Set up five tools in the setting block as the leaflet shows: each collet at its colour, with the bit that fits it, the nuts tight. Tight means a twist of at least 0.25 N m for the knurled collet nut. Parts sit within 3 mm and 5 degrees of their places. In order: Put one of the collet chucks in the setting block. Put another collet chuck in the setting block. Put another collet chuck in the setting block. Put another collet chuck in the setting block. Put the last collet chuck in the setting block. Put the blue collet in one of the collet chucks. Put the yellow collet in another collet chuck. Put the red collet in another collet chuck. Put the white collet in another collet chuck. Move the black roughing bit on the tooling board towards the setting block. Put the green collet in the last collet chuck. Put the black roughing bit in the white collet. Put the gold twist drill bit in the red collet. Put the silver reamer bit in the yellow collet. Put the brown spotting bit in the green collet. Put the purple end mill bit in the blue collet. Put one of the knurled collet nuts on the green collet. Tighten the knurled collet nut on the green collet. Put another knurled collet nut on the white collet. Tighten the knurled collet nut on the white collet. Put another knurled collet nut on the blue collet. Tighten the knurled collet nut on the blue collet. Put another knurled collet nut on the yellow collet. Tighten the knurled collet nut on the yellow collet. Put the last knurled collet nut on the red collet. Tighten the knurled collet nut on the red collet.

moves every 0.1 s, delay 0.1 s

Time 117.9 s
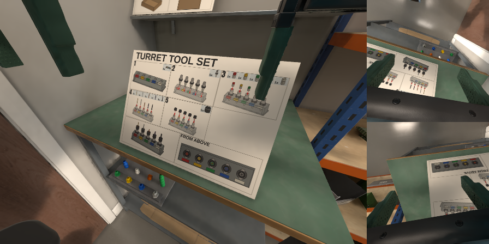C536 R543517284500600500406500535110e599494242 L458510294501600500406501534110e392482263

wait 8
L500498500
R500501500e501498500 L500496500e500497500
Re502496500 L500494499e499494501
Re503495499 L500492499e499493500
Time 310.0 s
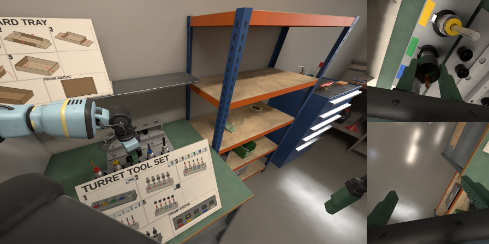C536 R594577271500600500413500550110e643553220 L448618344500600500437500577036e384543305

hold
hold
L500500500500496500500
L500500500500475500500
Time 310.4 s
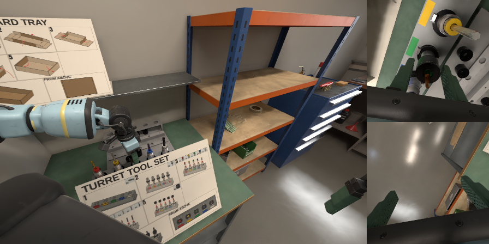C536 R594577271500600500413500550110e643553220 L448618344500600500437500578047e384543305

L500500500500454500500e501498501
L500500500500444500500
L500500500500442500500
L500499500500442500500
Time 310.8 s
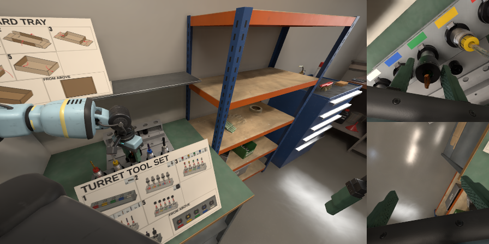C536 R594577271499600500413500550110e643553220 L448618344500600500405500530047e384542305

L500500500500442500500e502498501
L500500500500442500500
L500500500500442499500
L500501500500442499500
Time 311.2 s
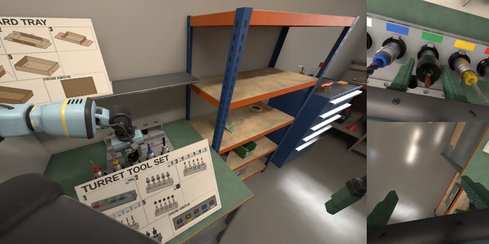C536 R594577271500600500413500550110e643553220 L448618344500600500416500446047e385542305

L500500500500442500500e501498501
L500500500500442500500
L500500500500442500500
L500499500500442500500
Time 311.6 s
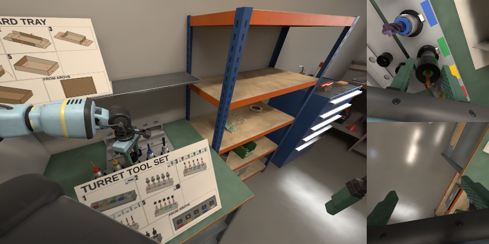C536 R594577271499600500413500550110e643553220 L448618344500600500488500401047e384542305

L500500500500442500500e502498501
L500500500500442500500
L500500500500442500500
L500501500499442500500
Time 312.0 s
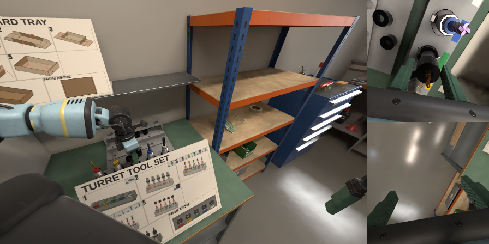C536 R594577271500600500413500550110e643553220 L448618344500600500569500427047e384542305

L500500501500442500500e500498500
L500500500500442500500
L500500500500446500460
L500500500500466500460
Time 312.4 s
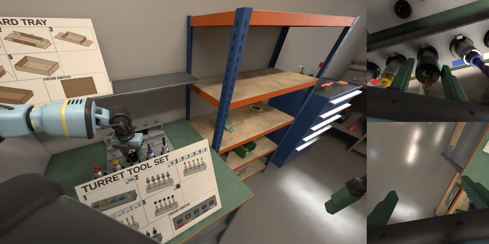C536 R594577271500600500413500550110e643553220 L448618344500600500600500507047e384542305

L500499500500488500460
L500499500500498500490
L500500500500504500490
L500500500500522500490e501497501
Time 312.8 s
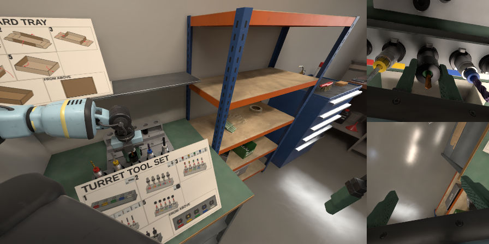C536 R594577271500600500413500550110e643553220 L448618344500600500593500537036e384543305

L500500500500541500500
L500500500500550500500
L500500500500552500500
L500500500500552500500e502498501
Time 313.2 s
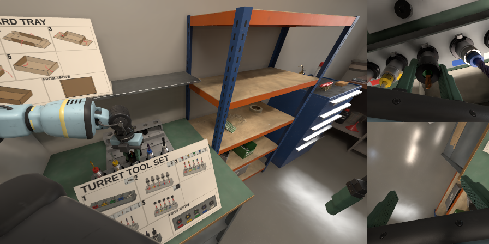C536 R594577271500600500413500550110e643553220 L448618344500600500597500476036e384543305

L500500500500552500500
L500500500500552500500
L500500500500552500500
L500500500500552500500e500498500
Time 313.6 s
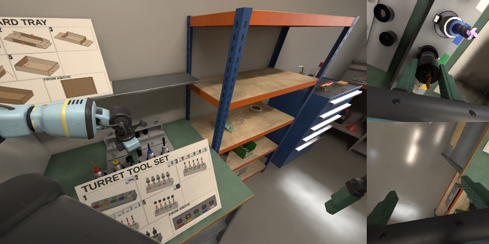C536 R594577271499600500413500550110e643553220 L448618344500600500560500420036e384543305

L500500500500552499500
L500500500500552499500
L500500501500552500500
L500500501500552500500e500498500
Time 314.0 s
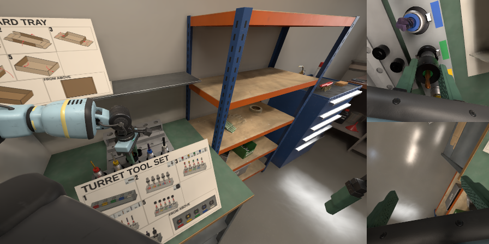C536 R594577271499600500413500550110e643553220 L448618344500600500486500401036e384543305

L500500501500548499500
L500500501500530500500
hold
L500500501501504500500
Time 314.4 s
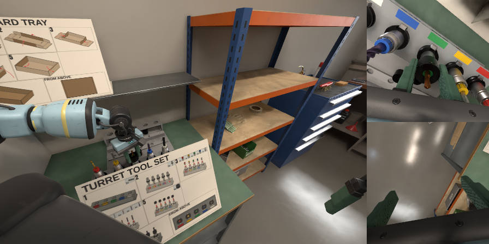C536 R594577271500600500413500550110e643553220 L448618344500600500430499428036e385543306

hold
hold
L500500501500502500513
hold
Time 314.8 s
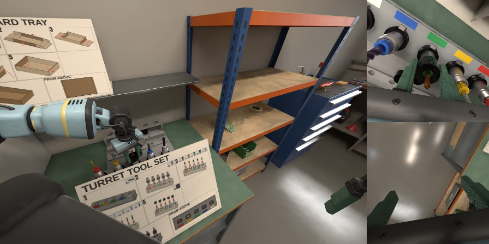C536 R594577271499600500413500550110e643553220 L448618344500600500429500429036e384543305

hold
hold
L500497499
L500486499
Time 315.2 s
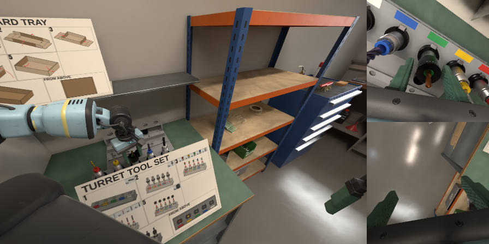C536 R594577271500600500413500550110e643553220 L448618344500600500428500430049e385543305

L500475500500498499500
L500471501499488498500
L499472502498477497500e495491494
L498477505497468496500
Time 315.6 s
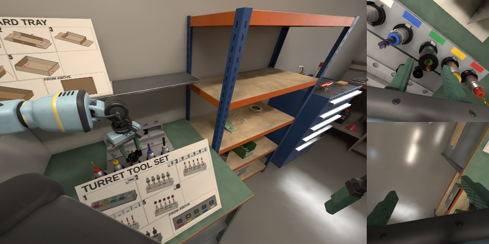C536 R594577271499600500413500550110e643553220 L448608345502600499437501422049e383541304

L497482508497461495500
L496487511497458494500
L496491513499458493500
L497494515500458493500
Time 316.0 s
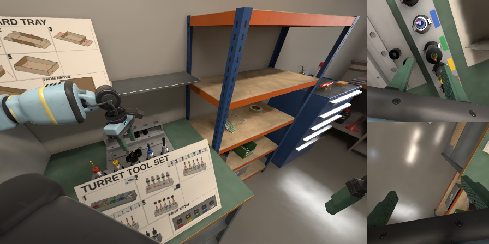C536 R594577271500600500413500550110e643553220 L446600348511599499491500400049e381539301

L497495517501458493500e494500493
L497497518502458493500e494500493
L496497518504458494500e495502494
L495498518505458494500e495502494
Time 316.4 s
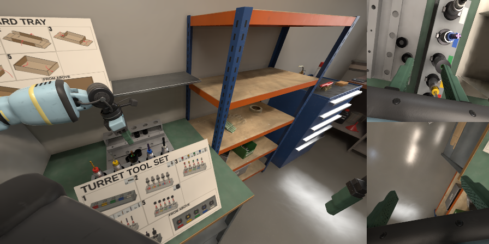C536 R594577271499600500413500550110e643553220 L445598357518597514559500419049e377540297

L494498519507459494500
L492499518509459494500
L490497517511459495500
L485497516513459496500
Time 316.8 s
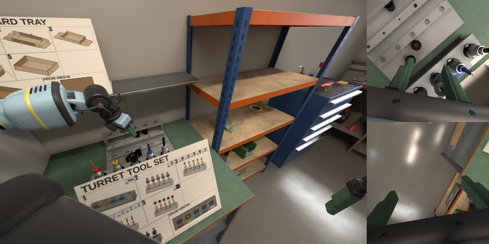C536 R594577271499600500413500550110e643553220 L442597364513593533592501462049e376541295

L480497514515460498500
L475497511518461500500
L470496509520462503500e503499504
L465495506522463507500e506497508
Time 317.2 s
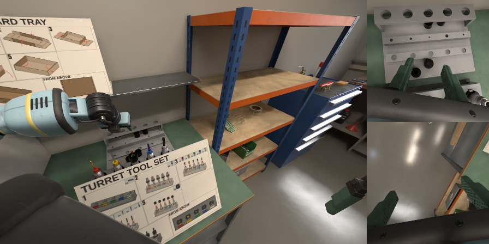C536 R594577271500600500413500550110e643553220 L432596369488582556598501521049e375543295

L462493504522465510500
L463494502519468511500
L469495501516473512500
L482497500509484508500
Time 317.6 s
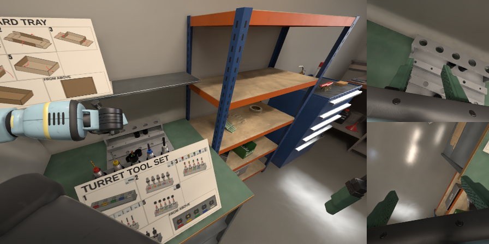C536 R594577271500600500413500550110e643553220 L417593371447558562576500565049e379543300

L494499499
L498500499500499501500
hold
L500500500 B500500499
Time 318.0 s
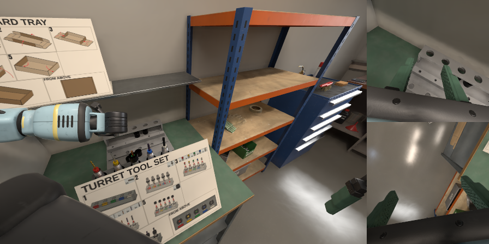C536 R594577271500600500413500550110e643553220 L414593371439552560570500572049e382543303

B498501490
B495504473
B492508456
B490510444
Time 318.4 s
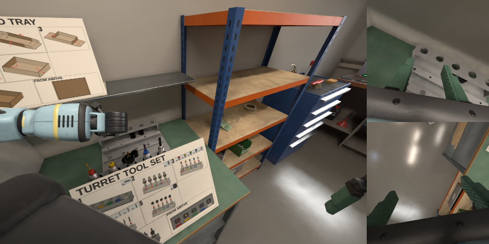C536 R594577271499600500413500550110e643553222 L414593371439552559570500572049e380543300

B490510439
B490510442
B492508452
B495506467
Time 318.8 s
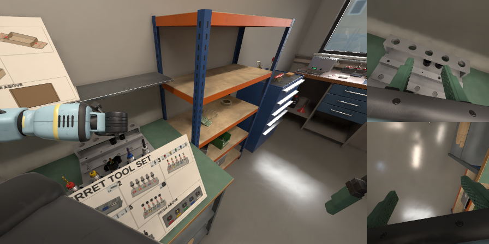C536 R594577271499600500413500550110e643553223 L414593371439552559570500572049e381543301

B498503485
hold
hold
hold
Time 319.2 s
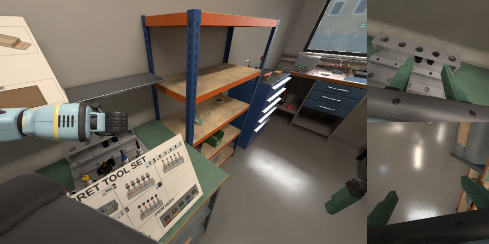C536 R594577271499600500413500550110e643553220 L414593371439552559570500572049e382543302

hold
hold
hold
hold
L493513504498501498500
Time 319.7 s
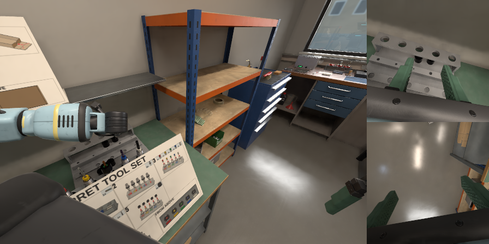C536 R594577271500600500413500550110e643553220 L414593371439552559570500572049e382543303

L485527509496502496500
L478538512494502494500
L475544514493503493500
L473548515493503493500
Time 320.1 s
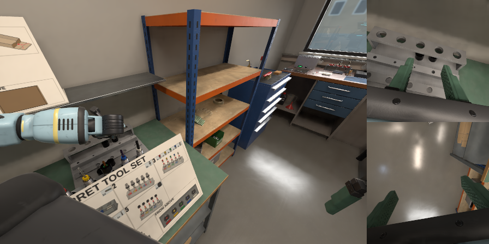C536 R594577271499600500413500550110e643553220 L408603374443559557571500570049e379546300

L474547515493503493500
L478540513494503494500e500504500
L483531510496502495500
L490523506500502498500
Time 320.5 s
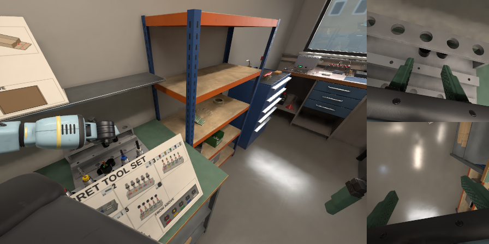C536 R594577271500600500413500550110e643553220 L397623380451570553574501567049e378549299

L494519502502501502500e502510502
L496514502503500503500
L496510503503500502500
L498504503
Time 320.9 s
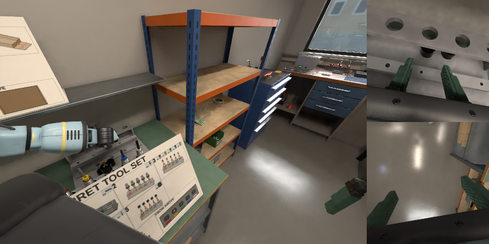C536 R594577271500600500413500550110e643553220 L393632382451568555575500566049e380553301

L499502501
hold
L500500500500500501500
hold
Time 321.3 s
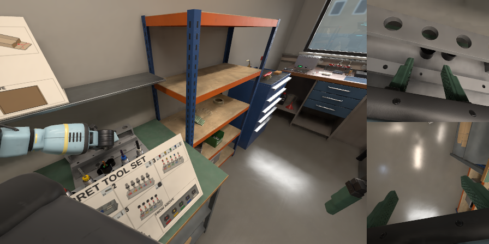C536 R594577271500600500413500550110e643553220 L392633383451567556575500566049e380553301

hold
L497502504497500497500
L493505508495500495500
L491509509
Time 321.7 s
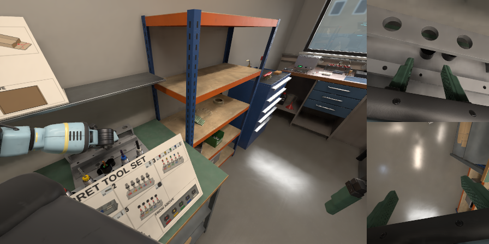C536 R594577271499600500413500550110e643553220 L391633384452570554575500566049e380553301

L490513509500500500500
L491511509503500502500
L491507509504500504500
L491508509503500503500
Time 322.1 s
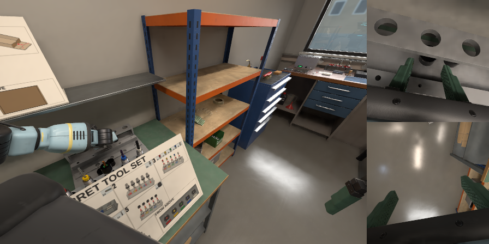C536 R594577271500600500413500550110e643553220 L387638388452569554575500566049e382555303

L492511510
L490514512
L489515512
L492510508
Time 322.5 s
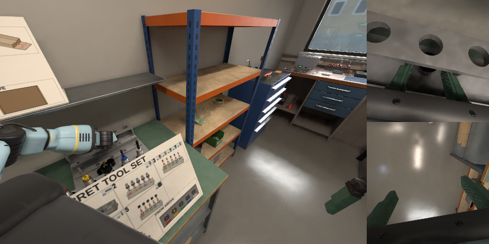C536 R594577271500600500413500550110e643553220 L383643393451567555575500566049e386557306

L497504504500500500460
L499501501500500500460
L500500500500500500460
L500500500500500500490
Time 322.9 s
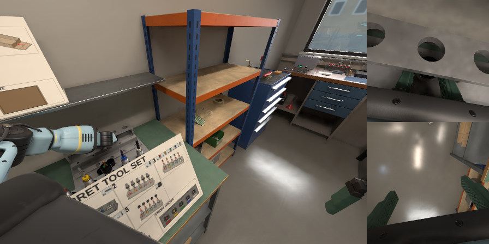C536 R594577271500600500413500550110e643553220 L381645394451567555575500566037e387559308

L500500499500500500490
L502498498501500500490
L504495496
L506494493498500498500
L507495491494500496500e495490497
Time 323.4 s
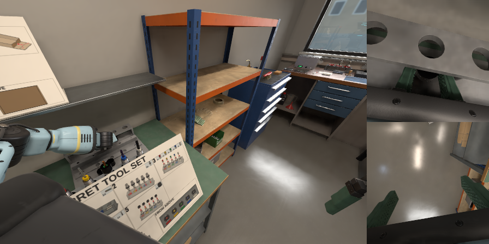C536 R594577271500600500413500550110e643553220 L383644393451567556575500566037e387559307

L508495492490500491500
L507494493487500488500
L505491495489501490500
L504491496493501494500
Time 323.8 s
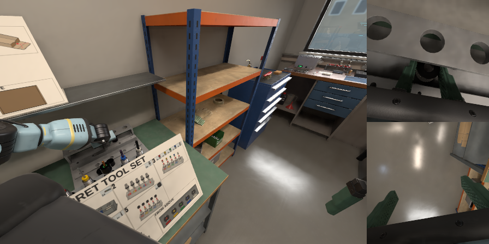C536 R594577271500600500413500550110e643553220 L386641389462582543575500566037e383554304

L505493493495500496500
L508494491496500497500
L509493491499500499500
L507489492503500502500
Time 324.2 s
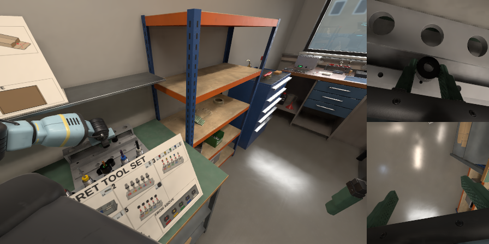C536 R594577271500600500413500550110e643553220 L388638386466586539575500566037e382552303

L503483495508500507500
L500477498512500512500
L499474501514500513500
L500475504513501511500
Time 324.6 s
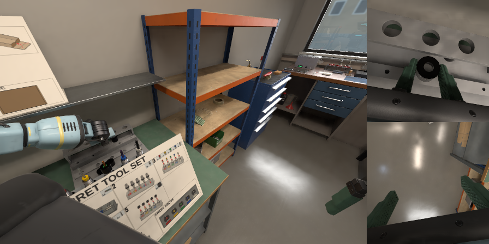C536 R594577271500600500413500550110e643553220 L390630384456575550575501566037e379551299

L507485504507507505500
L517497504500515500500e496496495
L526508504493524496500
L533514502488531494500
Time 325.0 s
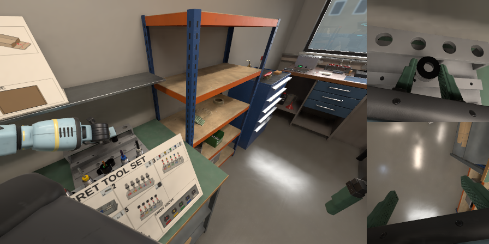C536 R594577271500600500413500550110e643553220 L395625386461569561585501553037e377551297

L535516498487534495500
L535515496488536496500
L530512494490535498500
L525509492493532500500
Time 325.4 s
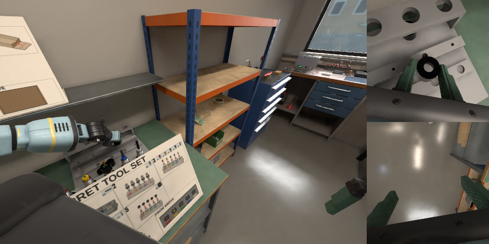C536 R594577271499600500413500550110e643553220 L409632385497582557600501504037e376551295

L521508491495530500500
L518507490496530500500
L516506489498529501500
L515505488499529501500
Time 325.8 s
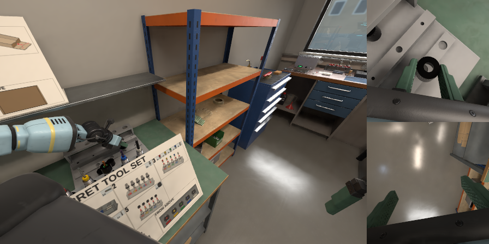C536 R594577271500600500413500550110e643553220 L418636381521586547592500460037e376551295

L512505487501528499500e497508495
L509504487503527497500e495511492
L507504486504526496500e495511492
L506503485505524493500e495512491
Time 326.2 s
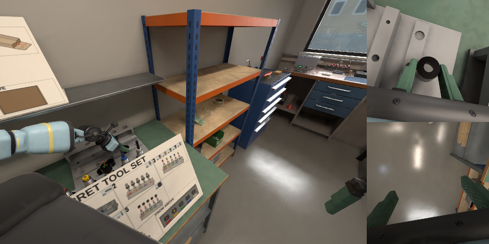C536 R594577271499600500413500550110e643553220 L423638376539584536568500427037e375554294

L504502484506522490500
L501501484507521489500
L501502483507519489500e497510493
L500504483505516489500
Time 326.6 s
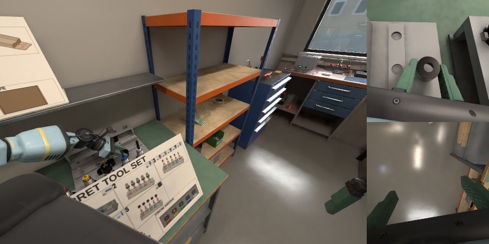C536 R594577271499600500413500550110e643553220 L424639369561575527541499409037e373558291

L499509487504511492500
L500512495502505495500
L500512498
L500508500
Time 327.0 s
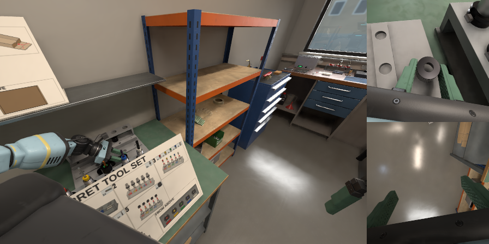C536 R594577271499600500413500550110e643553220 L424644364571567521529500404037e373562290

hold
L500501500
hold
hold
L500500500500500500512
